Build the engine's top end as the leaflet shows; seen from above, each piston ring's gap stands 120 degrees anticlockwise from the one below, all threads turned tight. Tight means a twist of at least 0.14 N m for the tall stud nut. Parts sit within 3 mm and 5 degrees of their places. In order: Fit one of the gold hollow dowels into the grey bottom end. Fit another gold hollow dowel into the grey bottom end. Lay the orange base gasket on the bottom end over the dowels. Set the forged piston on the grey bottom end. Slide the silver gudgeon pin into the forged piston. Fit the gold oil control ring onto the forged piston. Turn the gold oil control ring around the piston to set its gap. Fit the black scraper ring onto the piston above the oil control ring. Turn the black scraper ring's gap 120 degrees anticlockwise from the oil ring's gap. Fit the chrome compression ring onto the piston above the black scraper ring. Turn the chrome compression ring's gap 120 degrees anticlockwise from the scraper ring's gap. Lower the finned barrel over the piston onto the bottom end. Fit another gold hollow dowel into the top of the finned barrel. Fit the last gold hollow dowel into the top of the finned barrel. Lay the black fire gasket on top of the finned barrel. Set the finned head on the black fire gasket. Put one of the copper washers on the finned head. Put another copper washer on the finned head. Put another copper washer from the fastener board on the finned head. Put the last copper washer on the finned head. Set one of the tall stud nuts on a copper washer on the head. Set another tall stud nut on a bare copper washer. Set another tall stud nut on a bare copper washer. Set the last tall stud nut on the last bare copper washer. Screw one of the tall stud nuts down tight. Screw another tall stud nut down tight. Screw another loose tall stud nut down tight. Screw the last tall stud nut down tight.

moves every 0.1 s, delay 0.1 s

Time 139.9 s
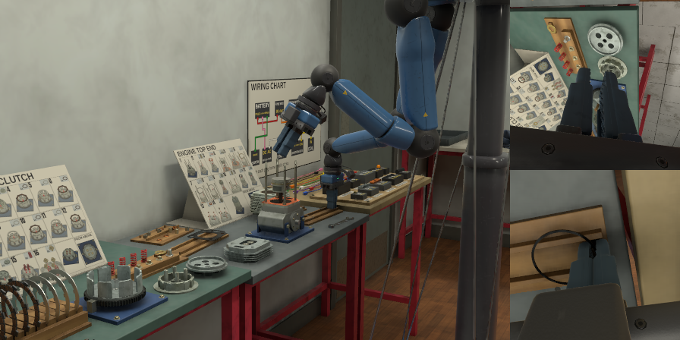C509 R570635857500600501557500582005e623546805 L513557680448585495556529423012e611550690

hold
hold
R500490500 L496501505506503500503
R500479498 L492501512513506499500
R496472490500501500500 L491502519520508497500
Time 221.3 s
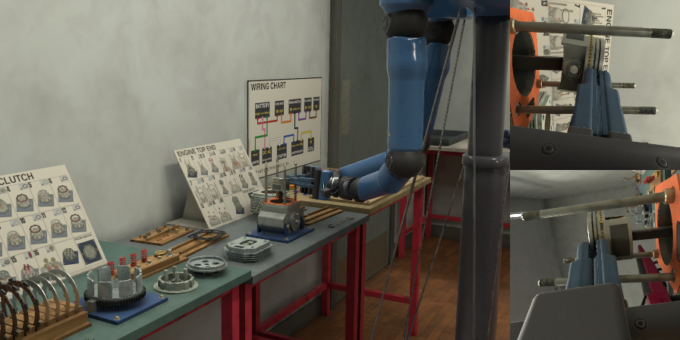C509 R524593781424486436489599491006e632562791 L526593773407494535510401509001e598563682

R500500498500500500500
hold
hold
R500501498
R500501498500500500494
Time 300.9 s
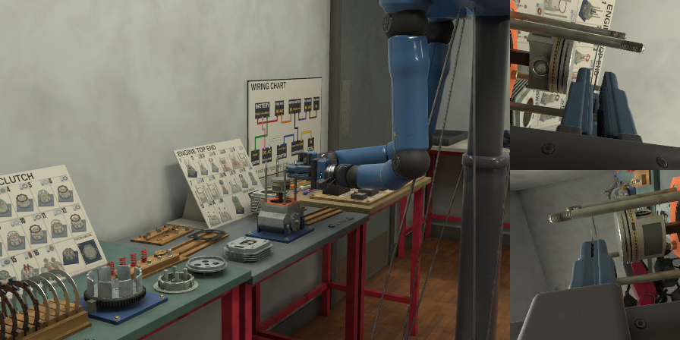C509 R523585781430500429500600500001e634562790 L524585772409500541500400500012e601562675

L502500499
hold
hold
hold
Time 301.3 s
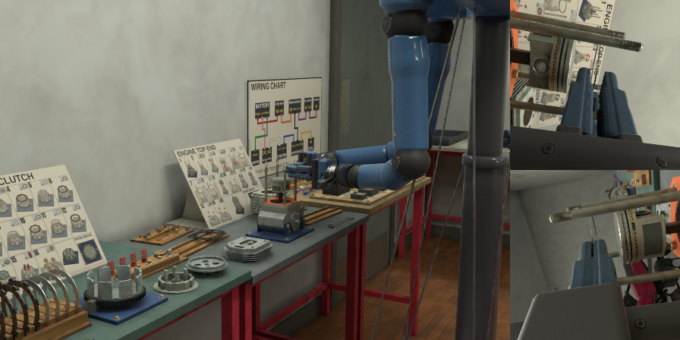C509 R523585781430500429500600500001e634562790 L525585772409500541500400500012e601562675

L499500502
L497500503501500500488
hold
hold
hold
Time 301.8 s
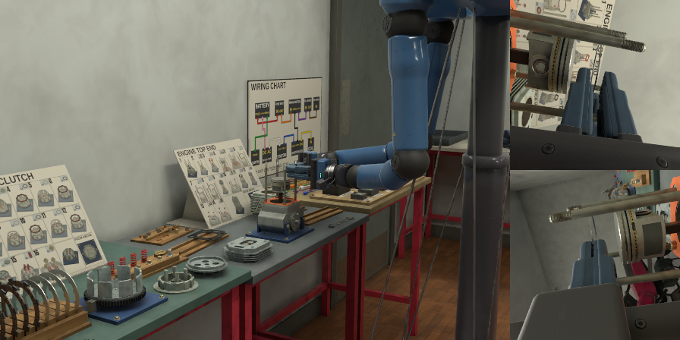C509 R523585781430500429500600500001e634562790 L524585773409500541500400499012e601562676

hold
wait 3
L500500500500500500511
hold
hold
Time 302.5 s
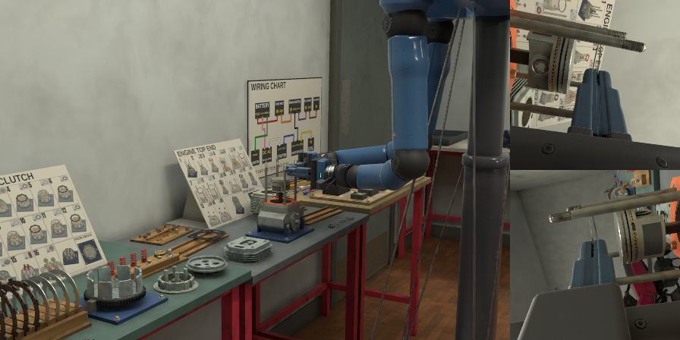C509 R523585781430500429500600500001e634562790 L524585773409500541500400499001e601562676

hold
hold
hold
L501499500
L503499499
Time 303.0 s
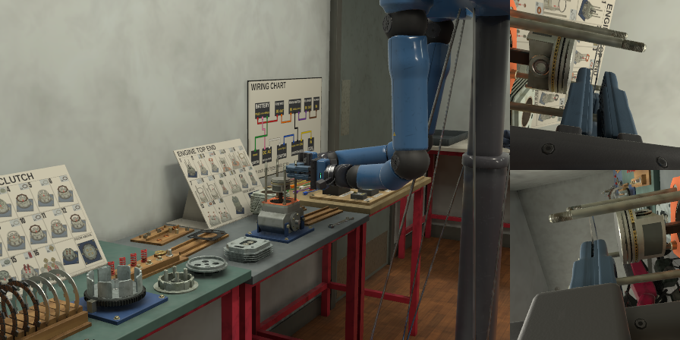C509 R523585781430500429500600500001e634562790 L524585773409500541500400499012e601562676

hold
L501500499
hold
hold
L499500501
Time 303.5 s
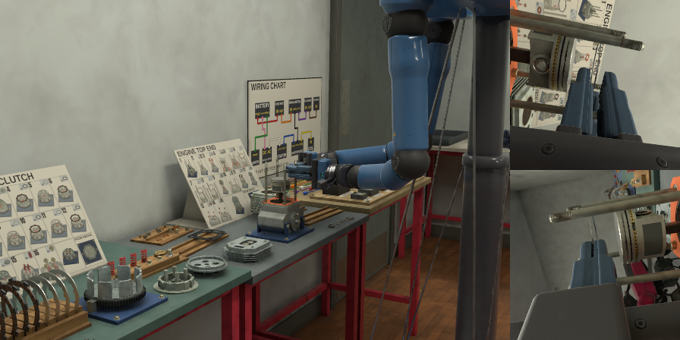C509 R523585781430500429500600500001e634562790 L525585772409500541500400499012e601562675

L498500502499499500488
hold
L499500500
hold
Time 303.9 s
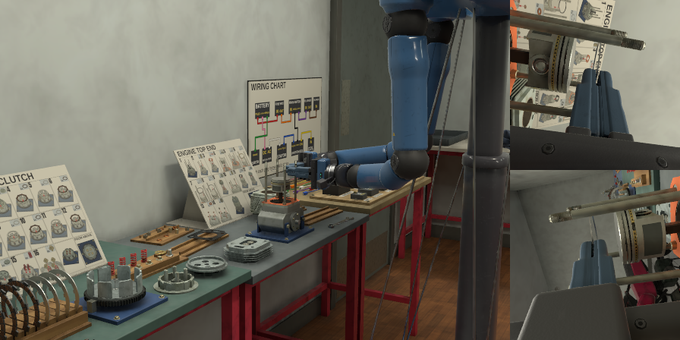C509 R523585781430500429500600500001e634562790 L524585773409500540500400500001e600562676

L500500500
hold
hold
R500500500500500500511
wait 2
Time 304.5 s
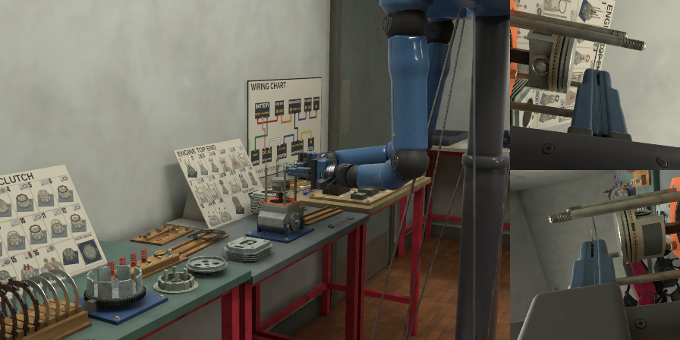C509 R523585781430500429500600500001e634562790 L524585773409500540500400500001e600562676

hold
R501499501
R502499502
R502500502
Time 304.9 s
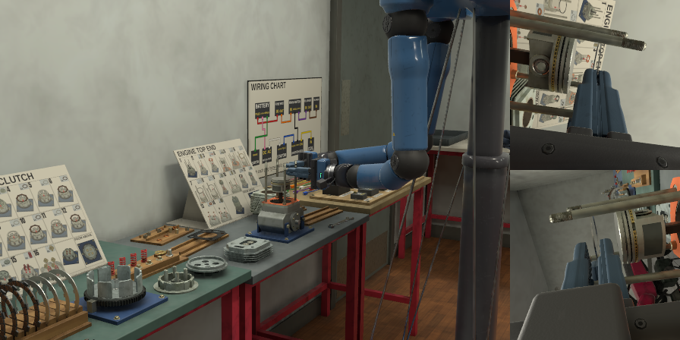C509 R523585781430500429500600500012e634562790 L524585773409500540500400500001e600562676

hold
hold
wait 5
R499500498500499500500
R497500498500499500488
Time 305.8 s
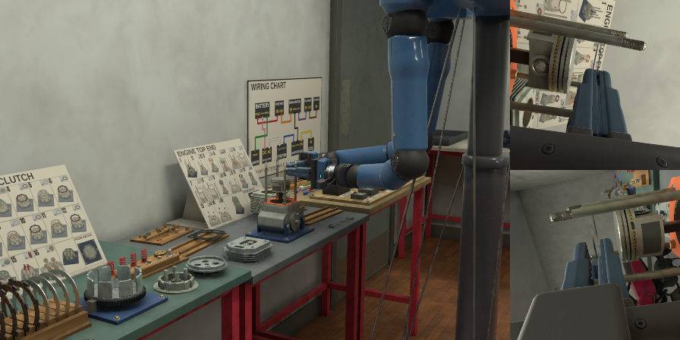C509 R523585781430500429500600500012e634562790 L524585773409500540500400500001e600562676

hold
hold
hold
hold
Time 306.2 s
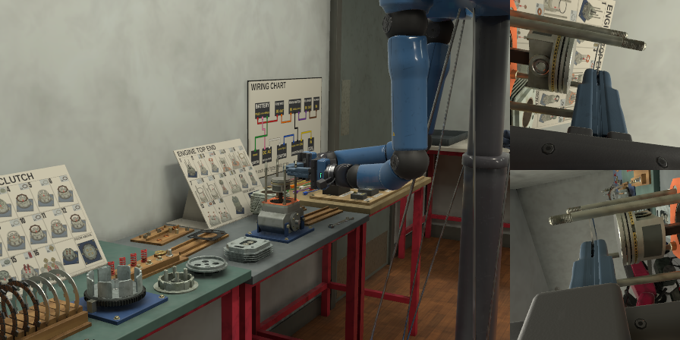C509 R522585781430500428500600501001e633562791 L524585773409500540500400500001e600562676

hold
L500500499
R500500500500499499500 L500500499500501500500
R500501501500497499500 L500501498500502500500
R500501502500496500500 L501501497500503500500
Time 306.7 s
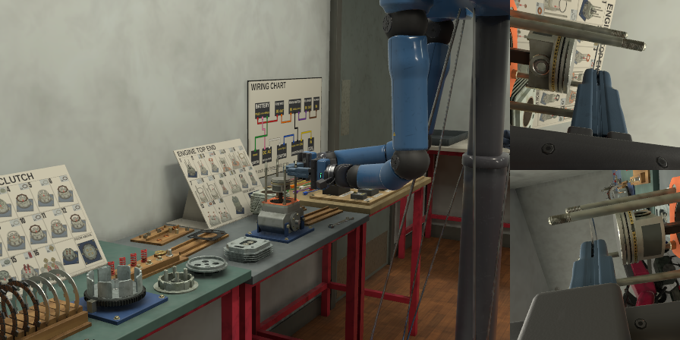C509 R523585781431501427500600501001e633562791 L524585773409500542500400500001e601562676

R500502503500496500500 L501502496500504500500
R500502504500495500500 L501502495500504500500
R499502504500495500500 L501502494500504500500
R499502505500496500500 L501502494500503500500
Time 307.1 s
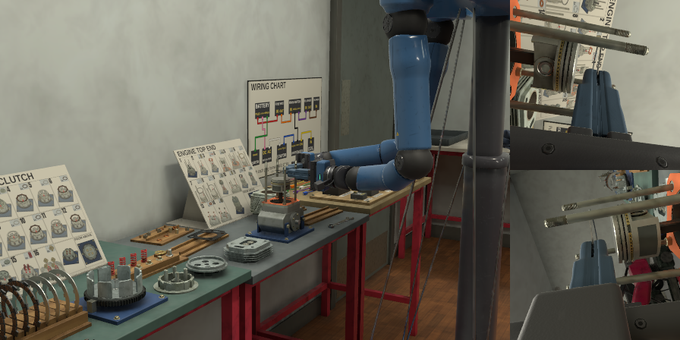C509 R523586781438500422500600500001e628561793 L525586772412500548500400500001e602561673

R500501506500496499500 L501501494500502500500
R499501506500497499500 L502501494500502500500
R499501506500499500500 L502501494500501500500
R499500506500500500500 L501501494500500500500
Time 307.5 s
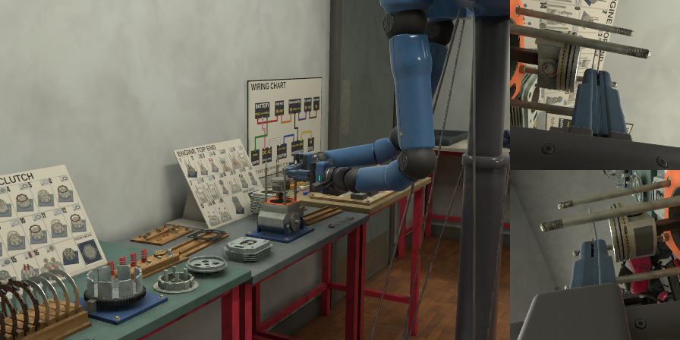C509 R523587782443501418501600500001e624560796 L525587771415500553500400500001e604561670

hold
hold
hold
R499501506501501502500 L501502495500498501500
R500502506501500504500 L502503495500498503500
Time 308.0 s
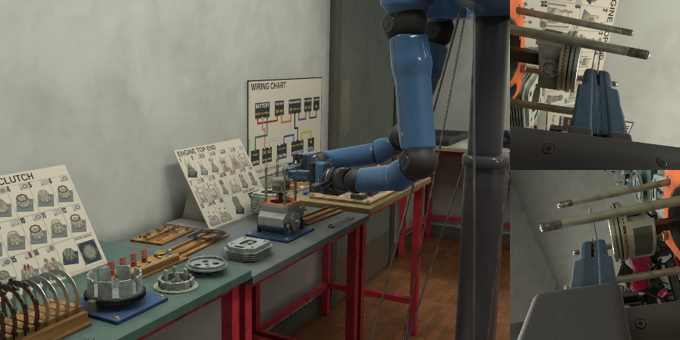C509 R523587782444500417502600499001e622560796 L525587771416500554500400500001e605561670

R500503507500501505500 L502504495500498504500
R500503507500501505500 L502504496500498505500
R500503506500501504500 L502503495500498505500
R500503506500502504500 L502503495500498504500
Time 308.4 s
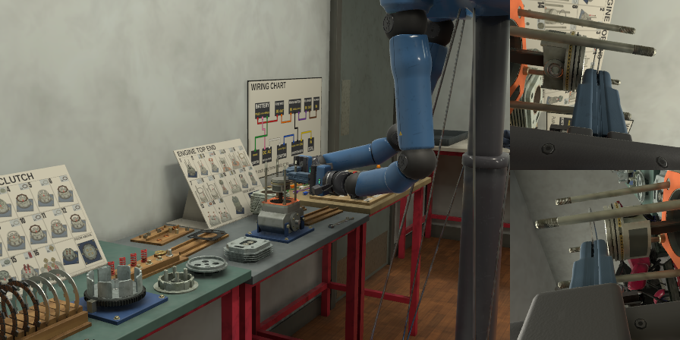C509 R523588782446497416495600500001e620559797 L526588771415496553505400500001e604561671

R500503506500502504500 L502503495500498503500
R500502506500502503500 L502503495500499503500
R499503506500502502500 L501503495500499503500
R499503506500502503500 L501504495500498502500
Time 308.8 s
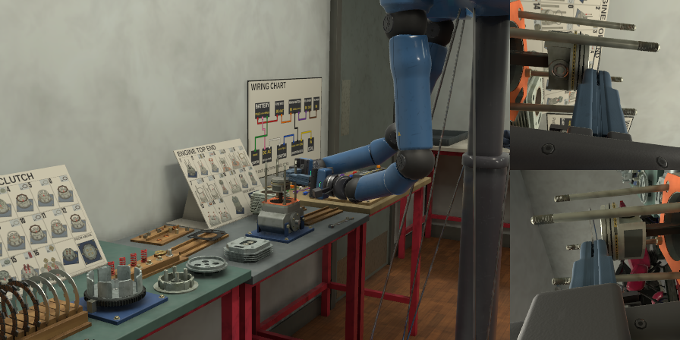C509 R523590782446494416490600499001e619559798 L526590771416492553510401501001e603561673

R499503506500501503500 L500504495500498502500
R499503506500501503500 L501504495500498503500
R499503505500502503500 L501504494500498503500
R499503505500502502500 L500504494500499502500
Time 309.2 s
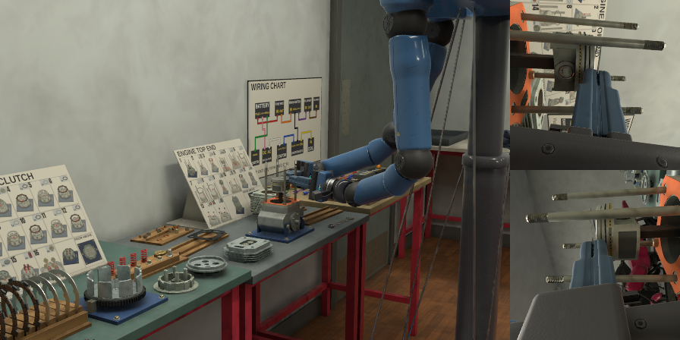C509 R523591782446491416486599498001e617558799 L526591771416489553514401501001e602562674

R499502506
R499501506500501501500 L501502495500498501500
R498500506 L500501495
R497500506 L499501495
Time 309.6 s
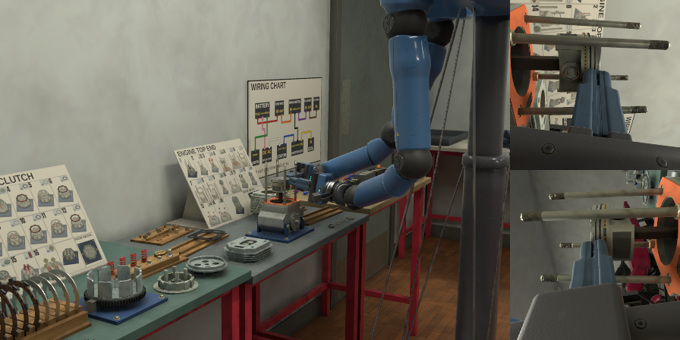C509 R523592782446489416484599497001e616558800 L526593771416487553516401502001e602562675

R497500505 L498501494
R496500505 L498500494
R496499505 L498500494
L498500494
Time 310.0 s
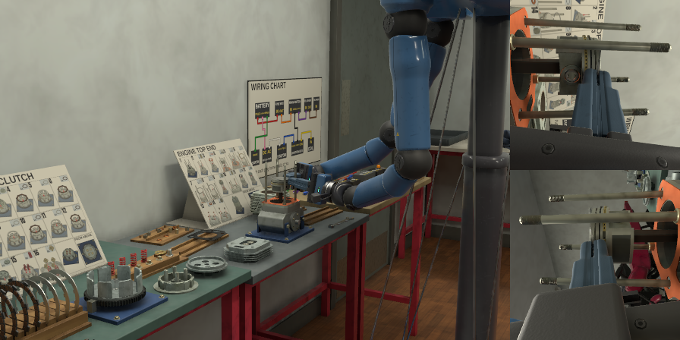C509 R522593782447489416484599497001e615557800 L525593771416487553517401502001e602562675

R497499505501502499500 L499499494501498499500
R498498505501502497500 L500499494501498497500
R498497505501502495500 L500497495501498495500
R498495504501502494500 L500496497501499493500
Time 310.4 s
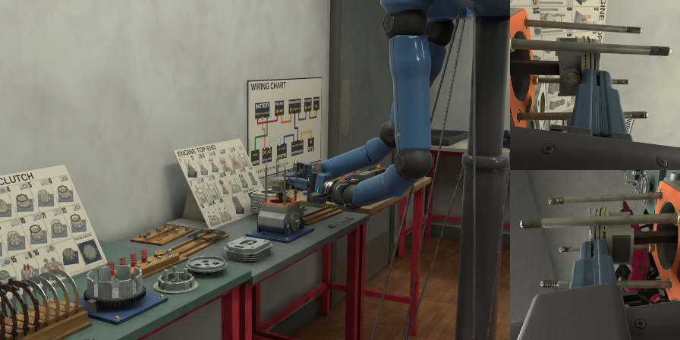C509 R522592782446491416487599498001e615557800 L525592770416489553514401502000e603562675

R498495503502501493500 L500496500502500492500
R498495503501501496500
L500499502
hold
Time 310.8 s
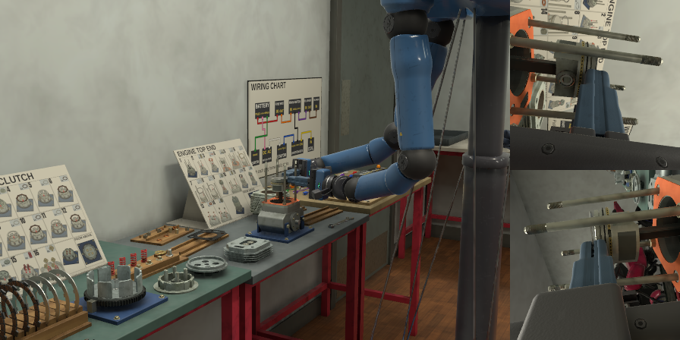C509 R522591782445498416495600501001e619559798 L525591769415496552505400500000e604561672

hold
R500500501500500500500
hold
hold
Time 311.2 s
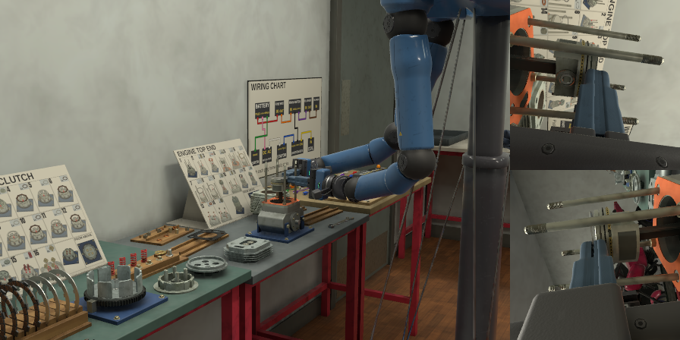C509 R522591782446498416496600501001e619559798 L525591769415495552505400500000e604561672

hold
hold
R500496501 L501496500
R500493502 L501493501
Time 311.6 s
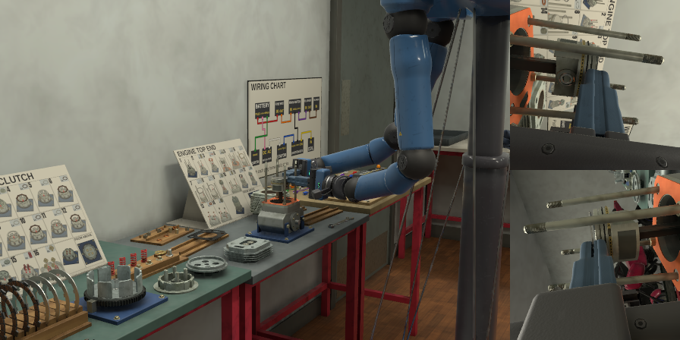C509 R522591782446498416496600501001e619559798 L525591769415495552505400500000e604561672

R501492502 L502492501
R502493500 L502493500
R502496499
hold
